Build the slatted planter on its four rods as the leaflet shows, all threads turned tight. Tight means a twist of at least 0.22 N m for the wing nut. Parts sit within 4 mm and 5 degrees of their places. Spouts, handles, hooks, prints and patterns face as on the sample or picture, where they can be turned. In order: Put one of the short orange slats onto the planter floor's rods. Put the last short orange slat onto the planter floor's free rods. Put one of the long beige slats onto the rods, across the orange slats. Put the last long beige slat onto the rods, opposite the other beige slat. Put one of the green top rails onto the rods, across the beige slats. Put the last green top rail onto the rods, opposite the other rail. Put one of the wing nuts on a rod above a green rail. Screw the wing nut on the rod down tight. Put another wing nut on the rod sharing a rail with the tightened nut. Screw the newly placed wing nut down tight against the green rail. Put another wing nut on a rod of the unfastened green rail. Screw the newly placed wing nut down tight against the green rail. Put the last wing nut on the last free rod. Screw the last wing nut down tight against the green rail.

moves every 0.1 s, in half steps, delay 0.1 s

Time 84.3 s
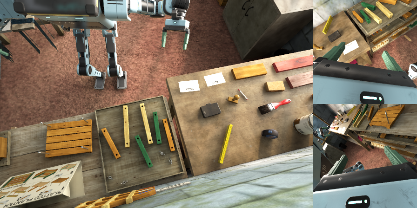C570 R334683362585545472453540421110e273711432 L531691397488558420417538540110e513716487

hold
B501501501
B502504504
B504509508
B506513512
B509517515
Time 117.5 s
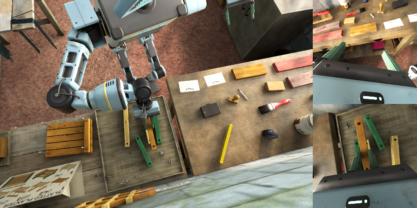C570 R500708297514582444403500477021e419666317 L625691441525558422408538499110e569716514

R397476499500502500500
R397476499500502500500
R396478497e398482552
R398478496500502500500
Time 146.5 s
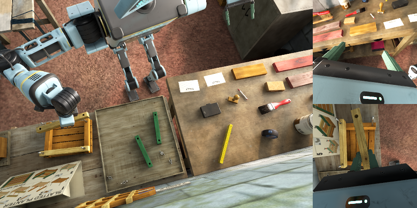C570 R408695300459590487470500595021e366657349 L625691441525558422408538499110e569716514

R482518497500526500500
R487514499500518500500
R493510500501510502500
hold
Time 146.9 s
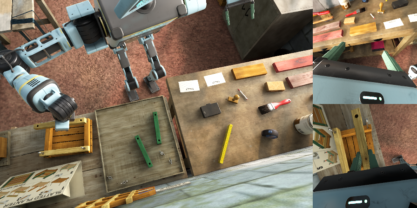C570 R404699300458590495487500599021e366658349 L625691441525558422408538499110e569716514

R500500500498502501500
hold
R500500500500500500500
hold
hold
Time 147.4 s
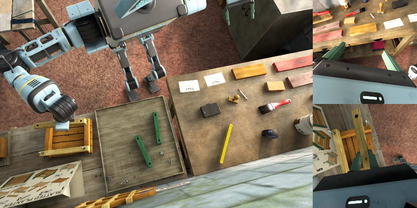C570 R404699300457590495488500599021e366658349 L625691441525558422408538499110e569716514

hold
R497500507
R492502514
R488508522500498500500
R486512526
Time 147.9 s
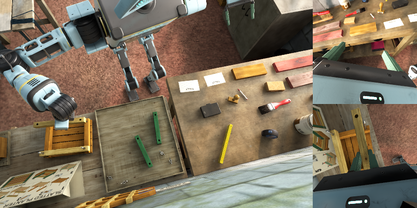C570 R402700302457590495488500599021e365659350 L625691441525558422408538499110e569716514

R490516521
R493516511
R496516505
R499514503
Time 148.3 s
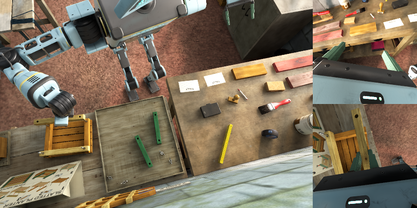C570 R400703305457590494487500599021e362661354 L625691441525558422408538499110e569716514

R498516501
R498508501
R498502501
hold
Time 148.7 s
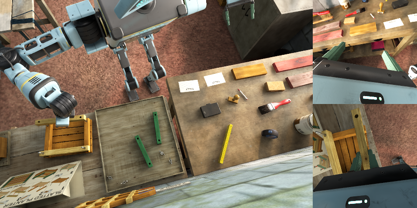C570 R400706305457590494487500599021e362661355 L625691441525558422408538499110e569716514

hold
R498506501
R498514501
R498526501
R500536500
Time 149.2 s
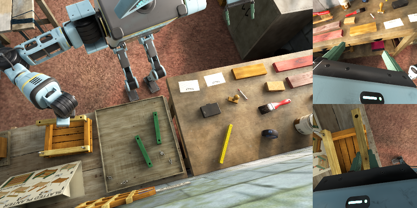C570 R400708305457590494487500599021e362661355 L625691441525558422408538499110e569716514

R500542500
R500542500
R501532502
R500522500
